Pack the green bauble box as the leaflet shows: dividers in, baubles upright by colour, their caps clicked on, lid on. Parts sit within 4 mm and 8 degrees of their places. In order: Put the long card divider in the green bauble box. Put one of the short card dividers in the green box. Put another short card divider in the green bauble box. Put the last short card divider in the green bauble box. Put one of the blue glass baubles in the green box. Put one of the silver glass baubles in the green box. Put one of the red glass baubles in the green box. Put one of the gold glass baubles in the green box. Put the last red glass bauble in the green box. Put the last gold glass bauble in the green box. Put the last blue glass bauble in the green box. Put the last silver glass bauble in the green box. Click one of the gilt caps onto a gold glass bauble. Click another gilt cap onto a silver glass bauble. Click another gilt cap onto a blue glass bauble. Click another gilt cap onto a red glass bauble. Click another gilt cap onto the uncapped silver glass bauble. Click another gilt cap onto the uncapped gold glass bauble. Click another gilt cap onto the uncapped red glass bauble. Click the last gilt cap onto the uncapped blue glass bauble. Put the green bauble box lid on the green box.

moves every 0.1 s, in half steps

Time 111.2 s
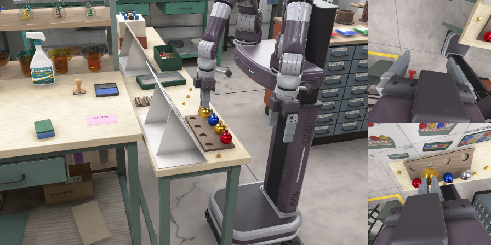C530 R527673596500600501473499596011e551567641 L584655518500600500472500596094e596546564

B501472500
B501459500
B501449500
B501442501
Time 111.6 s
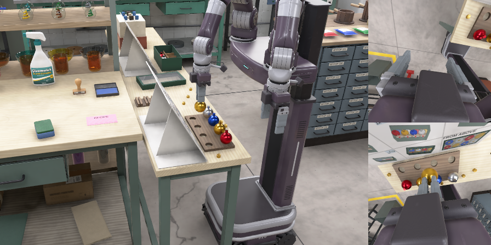C530 R522673612500600501473500596011e546567657 L579654534500600500472500596094e591546580

B501440501
B501442500
B501449500
B501459500
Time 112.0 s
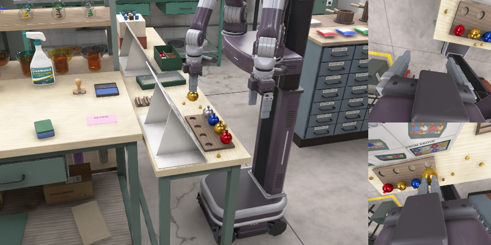C530 R515673635500600500472500596011e539567679 L572654558500600500472500596094e584547602

B500472500
B500486500
hold
hold
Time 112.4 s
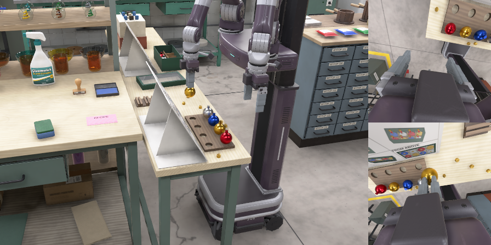C530 R513673643500600500472500596011e537567687 L570654565500600499472501596094e582546610

hold
hold
hold
hold
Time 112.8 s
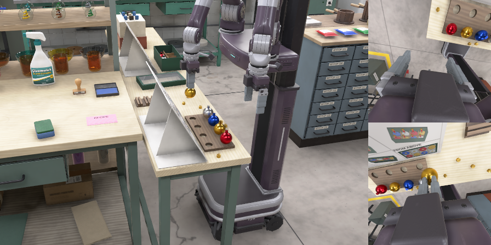C530 R513673642500600501472500596011e537567687 L570654564500600500472500596094e582546610

hold
hold
R499476508
R495456525
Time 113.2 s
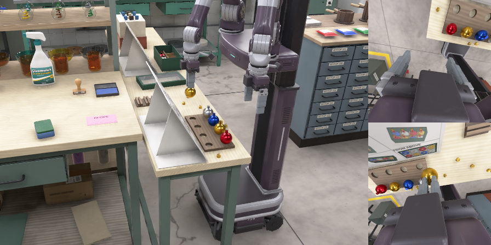C530 R513671642500600500472500596011e537566688 L570655564500600500472500596094e582546610

R488464560
R479484593
R474496609
R472500610
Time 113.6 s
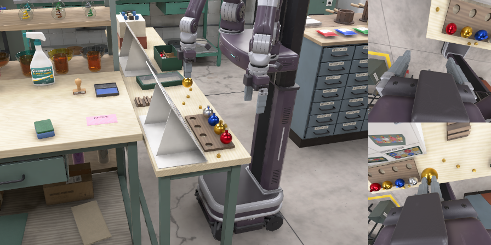C530 R509666659500600499472501596011e536557698 L570654564500600500472500596094e582546610

R474504611
R475504613
R473504614
R473504614
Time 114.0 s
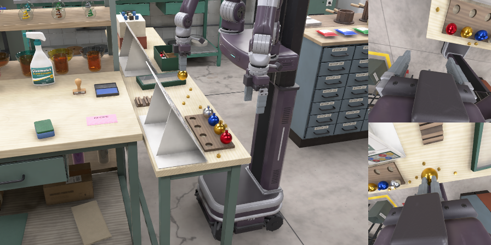C530 R504667682501600499472501596011e533553711 L570655564500600500472500596094e582546610

R473504614
R472504613
R472504613
R473504614
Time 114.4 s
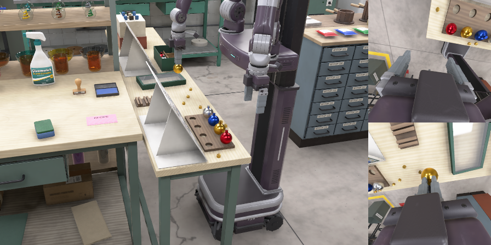C530 R498668706501600499472501596011e529551723 L570655564500600500472500596094e582547610

R473504614504500502500
R473504614
R473504614
R473504614
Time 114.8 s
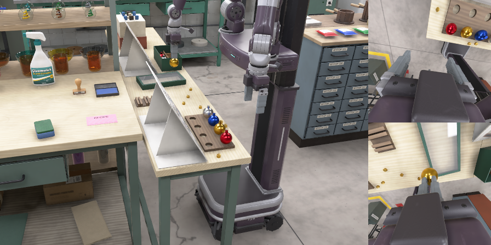C530 R493669730501600499472501596011e526551735 L570655564500600500472500596094e582547609

R472504613
R473504614
R472504615
R473504614
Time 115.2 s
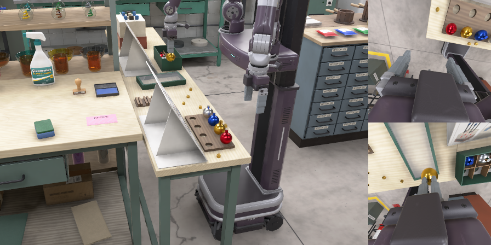C530 R487670753501600499472501596011e522553748 L570654564500600500472500596094e582547609

R473504614
R472504613
R472504613
R474502611
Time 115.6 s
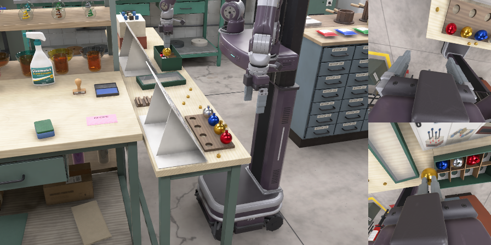C530 R482671777501600499472501596011e519557762 L570654564500600500472500596094e582547609

R475502613 L501498502
R473504614
R472504613
R474504611
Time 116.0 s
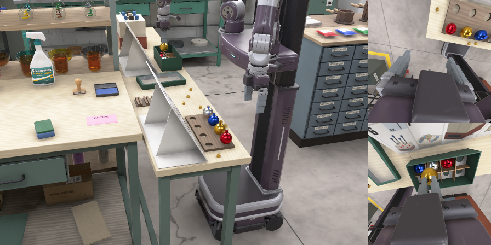C530 R476672801501600499472501596011e516564775 L570654565500600500472500596094e582546610

R474504611
R474504609
R480502591
R484502568
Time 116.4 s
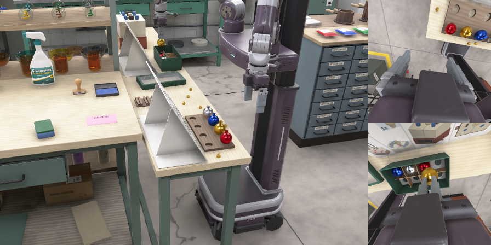C530 R471673822501600499472501596011e514575786 L570654565500600500472500596094e582547610

R491500545
R497500524
R499498511
hold
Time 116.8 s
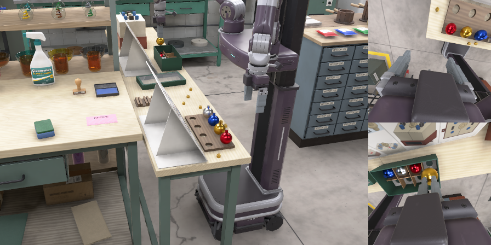C530 R470673829500600500472500596011e513579789 L570654565500600500472500596094e582546610

hold
hold
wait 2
R502498496
hold
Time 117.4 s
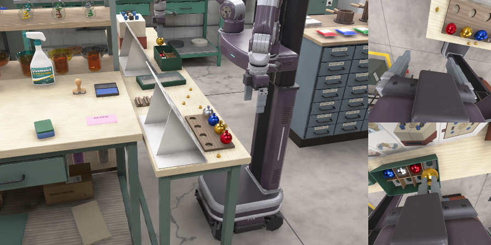C530 R470673829500600500472500596011e513579789 L570654565500600500472500596094e582546610

hold
hold
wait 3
R501516502
R500536503
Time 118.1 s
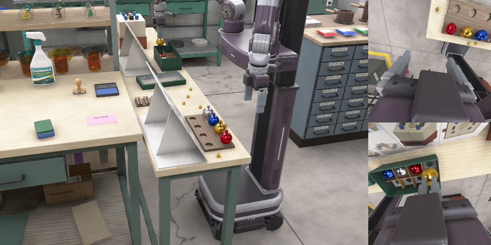C530 R470676829501600500472500596011e513580790 L570654565500600500472500596094e582546610

R498558501
R498570501
R501570502
R501560502
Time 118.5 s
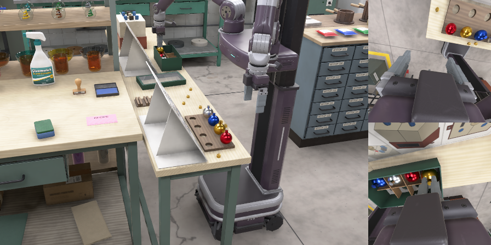C530 R469690829501600500472501596011e510590792 L570654565500600500472500596094e582546610

R502540499
R502522499
R503508500
hold
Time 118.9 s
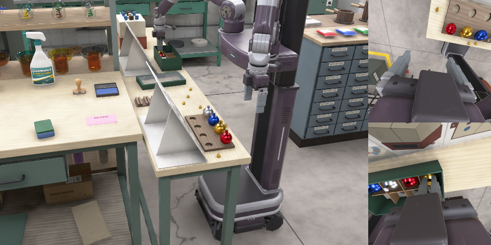C530 R469695829500600500472500596011e510595792 L570654565500600500472500596094e582546610

hold
hold
R503500500500500500511
hold
R500498500
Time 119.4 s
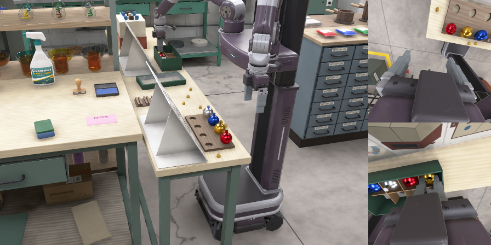C530 R470695829500600500472500596022e510595793 L570654565500600500472500596094e582546610

hold
hold
hold
R503476500
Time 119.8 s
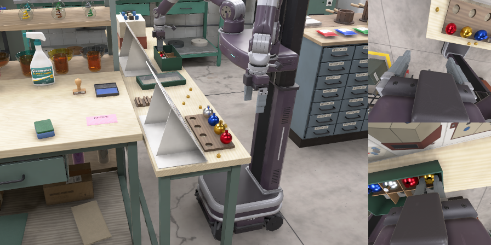C530 R469695829500600500472500596022e510595792 L570654565500600500472500596094e582546610

R503456500
R503446497
R503452497
R502464499
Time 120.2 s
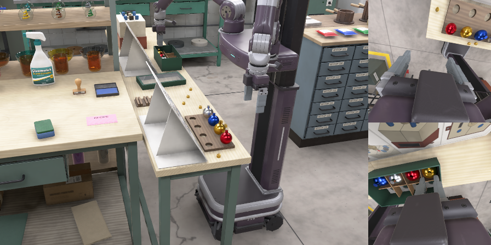C530 R470686829500600500472500596022e511587791 L570654565500600500472500596094e582546610

R500478500
hold
R503496500
R503498500
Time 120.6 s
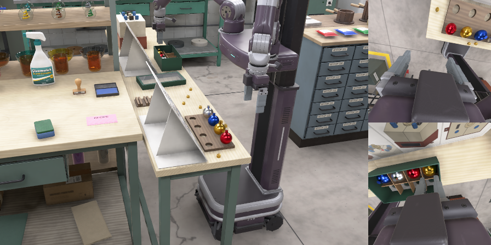C530 R469683829500600500472500596022e511586791 L570654565500600500472500596094e582546610

hold
hold
B500506500
B500518500
B500531500
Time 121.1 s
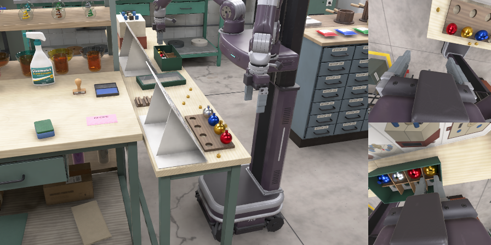C530 R470684827501600499472501596022e512586788 L570654563500600499472501596094e583547606

R504490489503500500500 B500542500
B500551499
B499558499
B499562500
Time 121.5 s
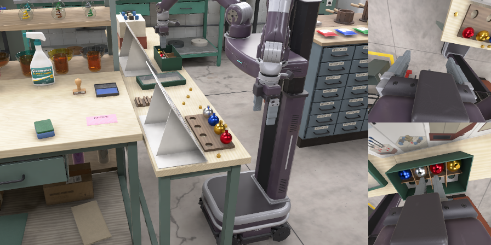C530 R476683806501600501473500596022e518585767 L576655541500600500472500596094e588547586

B500564500
B500564500
B500559500
B500553500
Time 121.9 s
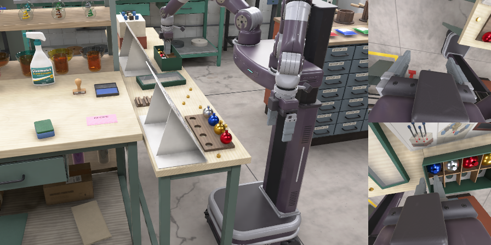C530 R484683780501600501473500596022e526586742 L584655515500600500472500596094e596546561

B500544499
B499533499
B500522500
hold
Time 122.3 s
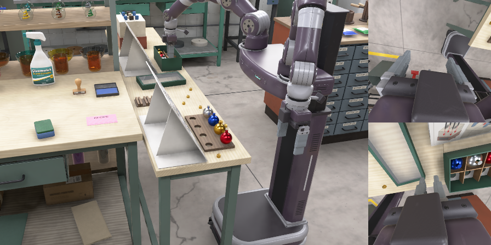C530 R488682765500600501473499596022e530586727 L588655500500600500472500596094e600546546

hold
hold
hold
hold
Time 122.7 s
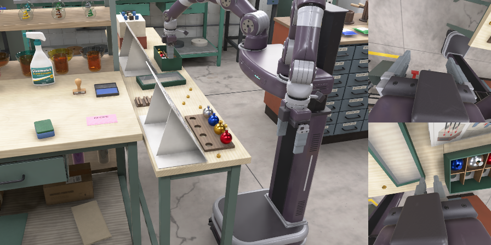C530 R488683766501600500473500596022e530586727 L588654501500600499472501596094e600546546

hold
R507476489500500500508
R510462478
R519468448
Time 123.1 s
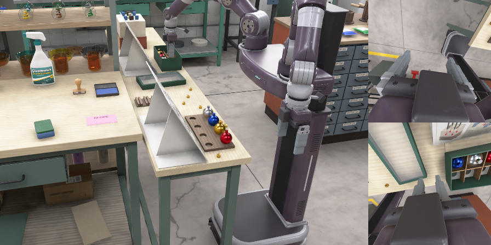C530 R489679763500600501473500596030e531581725 L588654501500600500472500596094e600546546

R531486416
R537498401
R538502397
R538504397
